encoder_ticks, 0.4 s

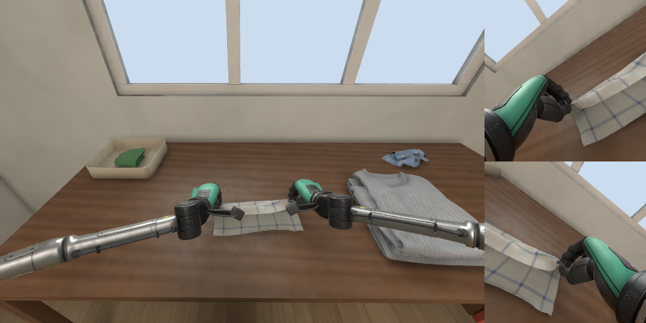R joints 75 54 -100 102 6 -38 93, 579 -170 870, 34 14 -93, 93 9 35, 0, tips 16 41 122, 21 56 124, 4 56 124, -13 52 122, -28 54 109. L joints 60 42 -84 107 3 -60 87, 552 79 880, 35 -10 -93, -94 0 -35, 0, tips 15 -41 123, 21 -54 125, 4 -54 125, -13 -49 122, -28 -52 109. Torso joints 297. Base. Head 0 32. Camera 122 0 1368, 81 0 -59, 0 -100 0
2899,2664,905,3207,2119,1619,3103,0,16,41,122,21,56,124,4,56,124,-13,52,122,-28,54,109,2730,2527,1097,3260,2086,1364,3041,0,15,-41,123,21,-54,125,4,-54,125,-13,-49,122,-28,-52,109,297,0,0,2048,2048,2412

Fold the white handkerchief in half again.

2843,2665,915,3205,2043,1619,3149,0,17,49,120,21,51,122,4,54,124,-13,52,122,-28,55,109,2680,2522,1078,3250,2013,1374,3087,0,16,-51,119,20,-47,123,4,-52,124,-13,-49,122,-28,-51,109,297,0,0,2048,2048,2413
